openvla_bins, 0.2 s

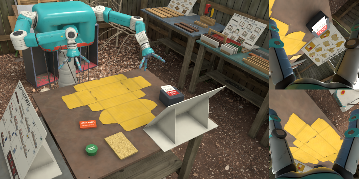R -381 -142 1576, 1 91 42, 83 -24 49, 126, tips 0 -99 105, 98 0 107, 0 98 106, -98 0 107. L 121 -150 1607, 35 93 -12, 82 -24 52, 126, tips 0 101 104, 100 0 105, 0 -99 105, -100 0 105. Base. Camera 1706, 9 -83 -55

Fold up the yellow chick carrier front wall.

142 150 104 109 133 117 255 128 131 131 125 128 130 128 125 130 131 128 130 128 135 131 128 128 128 255 128 124 131 126 128 129 128 130 129 130 128 129 128 128 128
